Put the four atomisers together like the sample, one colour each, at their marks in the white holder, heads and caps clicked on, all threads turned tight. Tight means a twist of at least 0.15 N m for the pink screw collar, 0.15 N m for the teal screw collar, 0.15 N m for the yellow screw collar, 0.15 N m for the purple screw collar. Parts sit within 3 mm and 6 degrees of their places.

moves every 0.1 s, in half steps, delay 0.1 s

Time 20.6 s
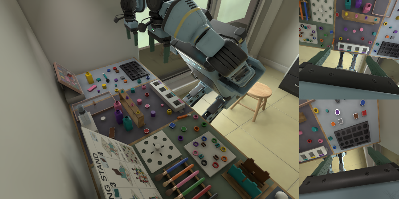C543 R466608505500600500454500589110e505561571 L507584411500600500454500589110e560566370

hold
B500502500
B499508500
B499516500
B499523500
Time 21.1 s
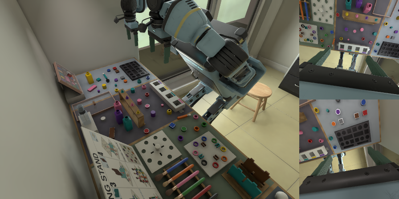C543 R468608503500600500454500589110e507561569 L508584409500600499454500589110e562566367

B498528500
B498531501
B498531501
B498529500
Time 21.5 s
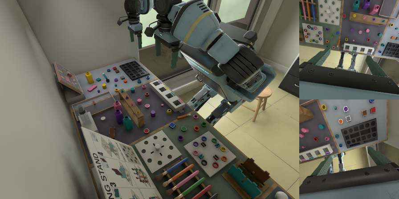C543 R474608493500600500454500589110e512561560 L514584399500600500454500589110e567566359

B498525500
B499519500
B499511500
hold
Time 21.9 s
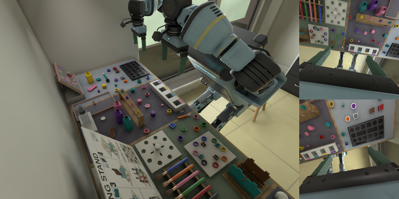C543 R480608484500600500454499589110e518561551 L520584390500600500454500589110e573566350

hold
hold
hold
hold
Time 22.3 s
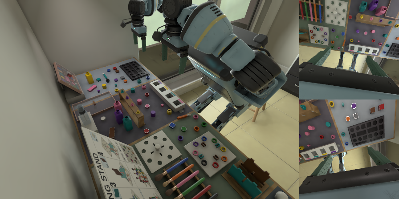C543 R479608484500600500454500589110e518561550 L520584390500600500454500589110e574566349

hold
hold
R500498500 L500498500
R502488501e504488501 L502488501e501488502
R502474501e508472500 L502474501e505474503
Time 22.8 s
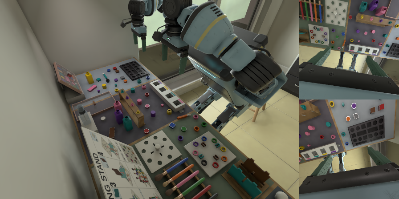C543 R480607484500600500454500589110e518561550 L520584390500600500454500589110e574566349

R502462501e509458498 L503460503e507462506
R502452501e509452496 L501452502e506456510
R500446500499500502500e509450496 L500448500499500502500e505454512
R498454499e507454498 L498456499e506458510
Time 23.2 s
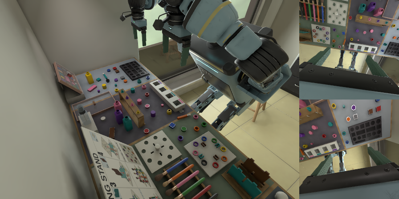C543 R480598484500600500454500589110e520553550 L520574390499600500454500589110e575558351

R500460500500500500500e505458497 L500460500e504460507
R500462500e505458497 L500462500e504460507
R498464499e505460497 L500462500e504460507
R498464499e502462499 L498464499e504462507
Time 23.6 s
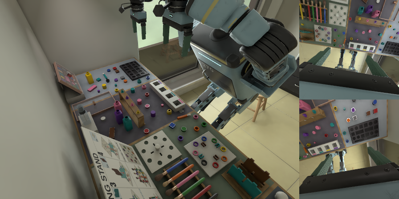C543 R480589484499600500454500589110e521543549 L520565390499600499454500589110e576549353

R500464500e502462499 L498464499e502462507
R500460500e505458497 L498460499e502460507
R500460500e503458497 L501462498e502460507
R498468499e501462498 L501470498501500498500e503464503
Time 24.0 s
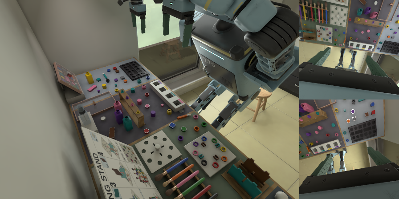C543 R480580484499600500454500589110e522535548 L520556390499600500454500589110e577541354

R498484499e498472499 L498484499e502474501
R498498499501500498500 L496496499
hold
hold
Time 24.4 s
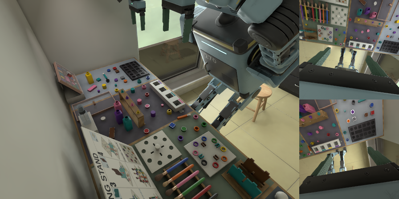C543 R480578484500600500454500589110e522529548 L520554390500600500454500589110e578535354

hold
hold
hold
R499498502
R498500508
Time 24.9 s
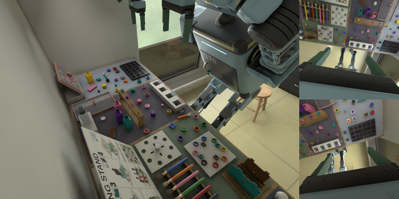C543 R480577484500600500454500589110e522529548 L520553390500600500454500589110e577535354

R496502515498502501500
R496502522496504501500e511508521
R495502528496504501500e514508526
R496504532496502501500e515512531
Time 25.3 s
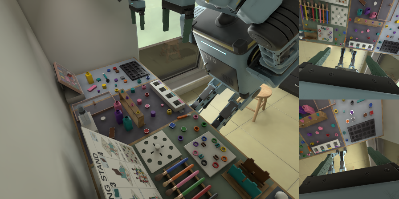C543 R479578487500600499455501589110e523530551 L520554390500600500454500589110e577535354

R497510536494504500500e516516535
R496512540492504500500e516522541
R495514542491502502500e517526544
R497520545489502501500e519532544
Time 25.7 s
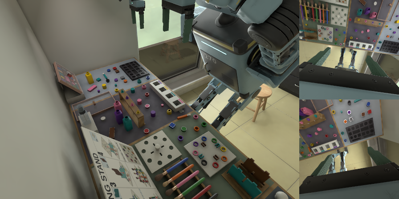C543 R478579495499600494457505590110e526534558 L520553390500600500454500589110e578535354

R499524543488502499500e519538546
R502530540488500499500e517542546
R504534534486498498500e513548545
R505540528484496498500e511556544
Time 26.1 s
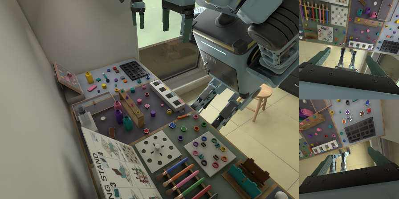C543 R478585504499599485458513590110e530542569 L520553390500600500454500589110e578535354

R508544519484494498500e508560539
R510548509484492498500e504564534
R513552497482488497500e498570531 L500500500
R514552485480484497500e491574525
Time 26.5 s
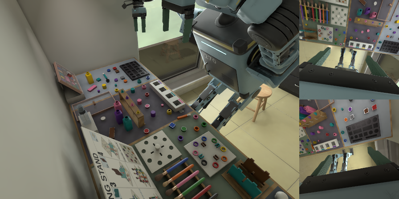C543 R480596508502596470453527584110e532560579 L520553390500600500454500589110e578535354

R518550472480480497500e484574514
R521548460482476499500e478576507
R521544450481474501500e473574499
R524540440481470501500e463574490
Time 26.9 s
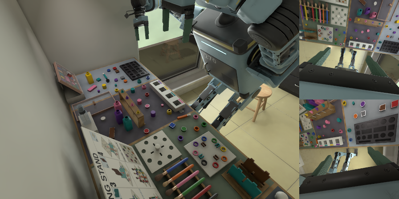C543 R484605502508591459443538573110e529572581 L520554390500600500454500589110e577535354

R525534434483468502500
R524526430484464504500e452562471
R523520427486462507500e446552461
R524512426487460509500e444544452
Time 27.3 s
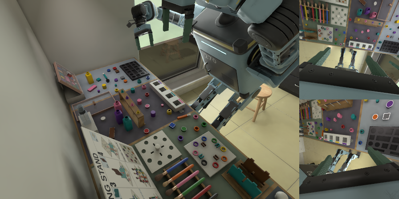C543 R489613488517585450426545551110e520587577 L520553390500600500454500589110e578535354

R526506424489456510500e439538443
R523502427493456513500e440522437
R522502431496456514500e442512435
R523498434498456516500e444502428
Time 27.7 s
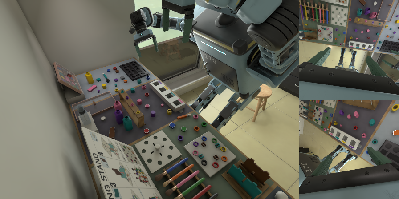C543 R494615472527583451411541521110e508595566 L520553390500600500454500589110e577535354

R525498436500456516500e447492424
R524496440501456519500e454480430
R524494446505458520500e459472429
R523492452507460520500e463466426
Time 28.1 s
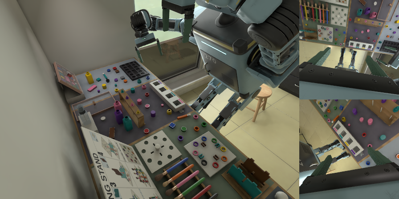C543 R499614458531587461405529490110e496594550 L520554390500600500454500589110e577535354

R522494456508462523500e470464434
R518496461508466523500e477456438
R517494467509468521500e483454440
R513494472511470520500e487456441
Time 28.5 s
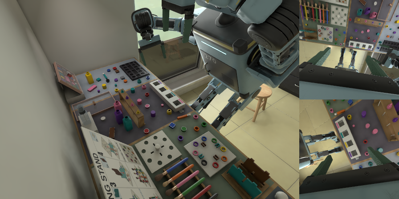C543 R504613448525594476408515464110e489585535 L520554390500600500454500589110e577535354

R510496476511472520500e491456448
R509496480511476520500e497456456
R506494483510478519500e498460458
R504494486510480517500e501462465
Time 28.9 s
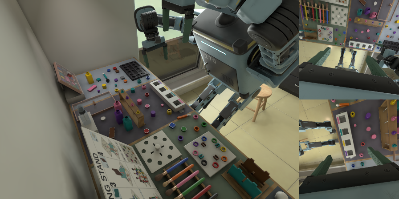C543 R506612443515598489416506446110e487576523 L520553390500600500454500589110e577535354

R503496490509484515500e503464472
R502498492507488512500e505470474
R502496494508490510500e504476478
R499498496506492508500
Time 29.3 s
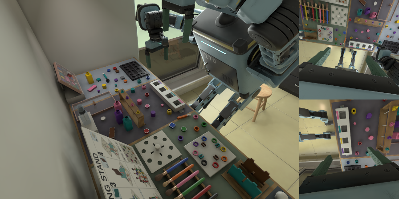C543 R507611440504600497423501436110e487568517 L520553390500600500454500589110e577535354

R499498498503496505500
R501500498501498502500
hold
hold
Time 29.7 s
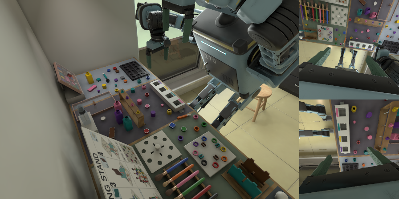C543 R507611440500600500426500433110e487566514 L520553390500600500454500589110e577535354

hold
B504497499
B512490496
B522482493
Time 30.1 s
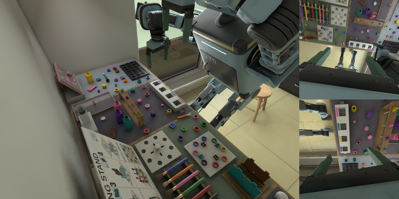C543 R506611440500600500426500433110e487566514 L519553390499600500454500589110e577535354

B528477491
R493502502 B528476491
B521481493
B510491497
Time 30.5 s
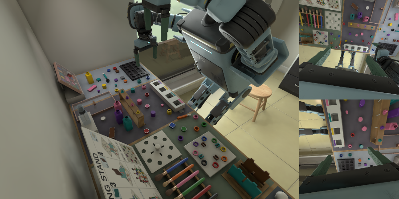C543 R489611446501600500424500435110e475566520 L501554396500600500456500590110e561535358

hold
hold
hold
hold
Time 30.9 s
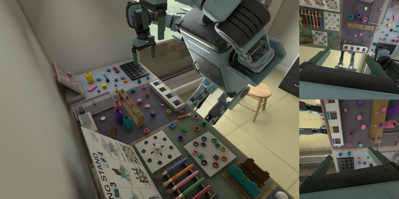C543 R489611447500600500424500435110e471566522 L501553397500600500456500590110e557535360

hold
hold
hold
R481500510 L490516497500490500460
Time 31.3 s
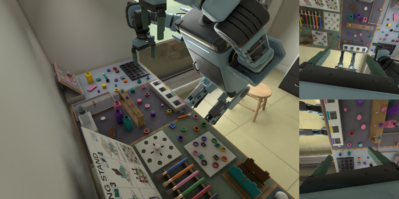C543 R489611447500600500424500435110e472566522 L500553397500600500456500590110e557535359

R455500523 L479534494501476498460
R423500540 L461558490503460497460
R398500552 L449576489503448495461
R386502557e508514556 L443586487503442495500
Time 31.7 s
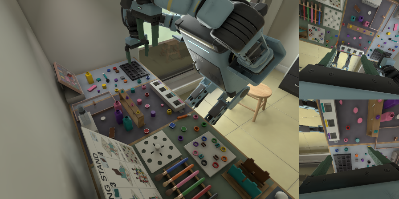C543 R476611453500600500424500435110e472568528 L494563395501600501437500578070e555538359

R383500558e509508546 L443588487505440497500
R385498559e507508535 L444588485504438499500
R391500554 L444588485504438499500
R417502542 L441588487505440497500
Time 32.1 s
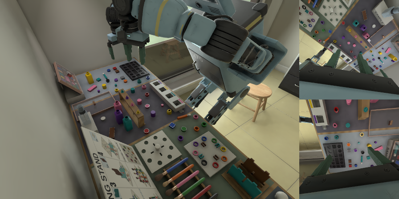C543 R451611466501600500424501435110e474571538 L482582393503600506409500542052e548546358

R443502529 L441588487506440500500
R472500513 L441588487506438502500e475538508
L442588485506438502500
L442588485506440502500
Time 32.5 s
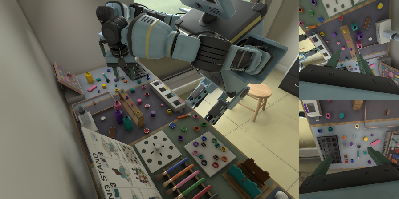C543 R441611472501600500424501435110e474573539 L469601390500599511400500496052e542556360

L442588485504440501500
R500500500 L445592488503444503500
L453592490503452503500
L471594492503468503500
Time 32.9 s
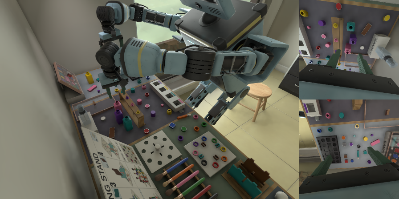C543 R441611472500600500424500435110e474573539 L455624386493599513413500451052e535570365

L486592496501486502500
L494576498499496502500
L498556499
L500530500
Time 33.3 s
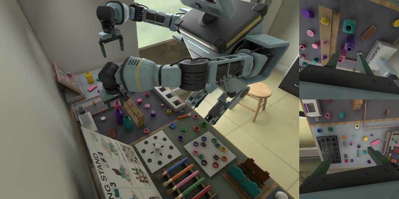C543 R441611472500600500424500435110e474573539 L453639386491599513416500445052e533577364

hold
hold
hold
hold
L502520499500498500500
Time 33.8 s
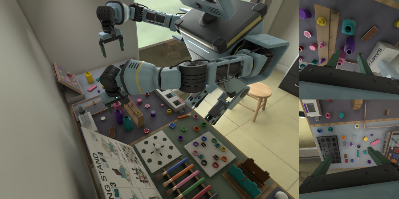C543 R441611472500600500424500435110e474573539 L453642386491599513416500445052e533579364

L504540499500496500500
L502550499
L500544500
L499528502
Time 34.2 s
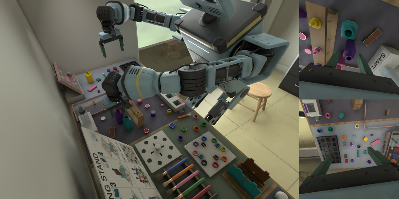C543 R441611472500600500424500435110e474573539 L454651386491599513417500444052e533584364

hold
hold
L500500500500500500479
hold
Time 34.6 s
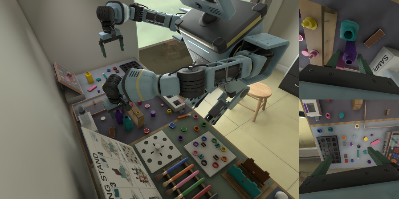C543 R441611472500600500424500435110e474573539 L454652386491599513417500444051e533585364

hold
L500500500500500500493
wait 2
L500480500
L500454500e500468500
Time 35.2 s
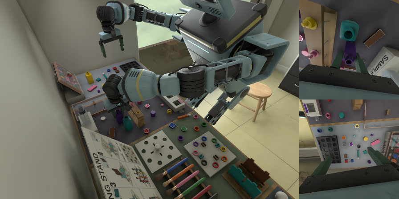C543 R441611472500600500424500435110e474573539 L454652386491599513417500444035e533585364

L501418502
L508392510
L521388530
L538404553
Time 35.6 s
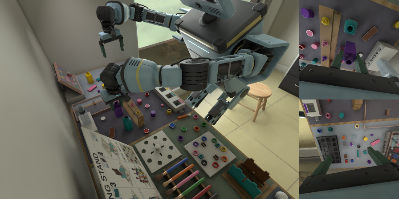C543 R441611472500600500424500435110e474572539 L455633388491599513417499444035e535571362

L556438577501502498500
L568472594
L573498600e513464497
L573508602502502501500e509468504
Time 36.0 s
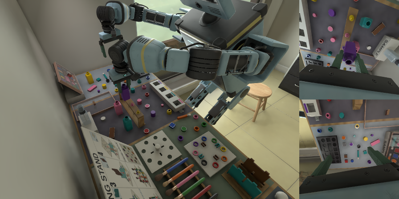C543 R441611472500600500424500435110e474572539 L466622402491599513417500444035e539563360

L574514604502504501500e503474513
L574514604
L574512604501502498500
L573514602501504498500
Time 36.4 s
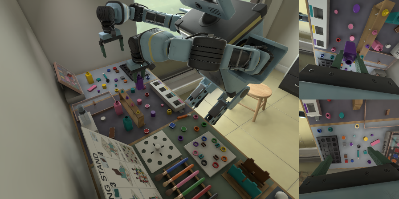C543 R441611472500600500424500435110e474573539 L483624425491599513416500446035e540557363

L571518599
L570524597502502501500e482486553
L561538584502502501500e481490555
L550554569
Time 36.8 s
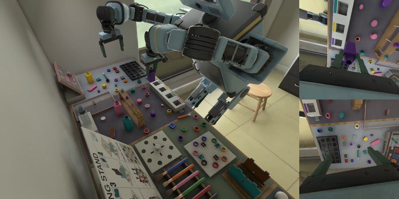C543 R441611472500600500424500435110e474573539 L498628446492599513415500447035e537553373

L531556541
L512548518
L503526505
L500508500
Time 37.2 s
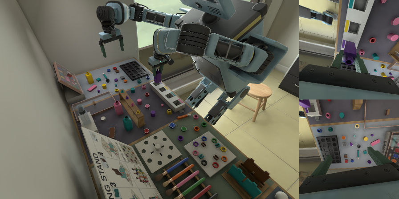C543 R441611472500600500424500435110e474572539 L506640456492599513415500448035e533556381

hold
hold
hold
L492500508498500499500
L485500517497502497500
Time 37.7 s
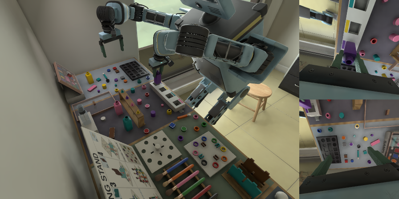C543 R441611472500600500424500435110e474572539 L506641456492599514415500448035e533556381

L488504513
L495510505500500500500
L498514499
L502516499
